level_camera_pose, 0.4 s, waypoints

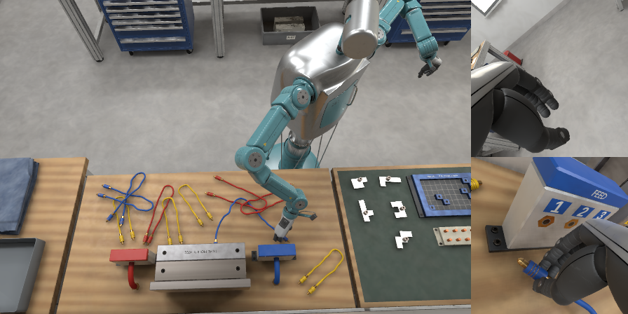R 191 1320 288, 9 99 -11, -70 -2 -72, 10, tips 15 34 124, 21 60 125, 6 58 125. L 931 1115 1044, 0 100 1, -93 0 -36, 28, tips 15 -25 125, 21 -69 125, 4 -68 125. Base. Camera 1354, -1 89 46, 100 2 0
R548830322509599489430498428010t500500500i500500500m500500500 L733779511500600501407500464028t500500500i500500500m500500500 B500500500

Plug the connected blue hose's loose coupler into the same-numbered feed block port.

R548814329508599490427499432000t505538480i498473487m499487494 L733779511499600500407500464028i500501500
